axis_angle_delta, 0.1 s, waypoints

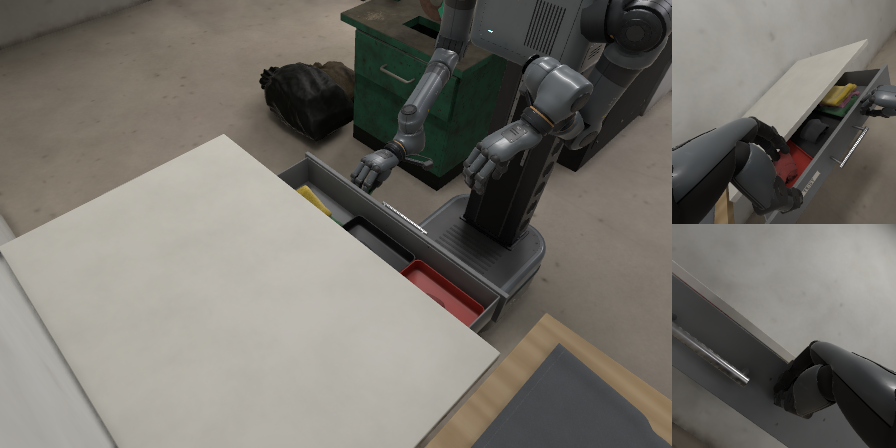R 493 -133 55, 71 1 -70, 70 1 71, 0, tips 17 41 123, 24 52 124, 6 48 123, -13 51 121. L 429 150 264, 10 -4 -99, -94 33 -10, 51, tips 17 -13 124, 27 -80 125, 6 -80 125, -16 -80 121. Base. Camera 1177 484 953, -46 -49 -74, -72 69 0

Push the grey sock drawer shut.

right position: 1.1 -0.1 -0.2; rotation: 0.09 0.04 0.99 0.5; thumb: 0.0 0.3 -0.1; index: 0.0 -0.2 -0.1; middle: 0.0 0.4 0.1; ring: 0.0 0.0 0.0
left position: 0.1 -0.1 0.0; rotation: 0.32 0.94 0.12 0.3; gripper: 5.1; thumb: 0.0 -0.1 0.0; index: 0.0 0.0 0.0; middle: 0.0 0.0 0.0; ring: 0.0 0.1 0.0
base: 0.0 0.0 0.0
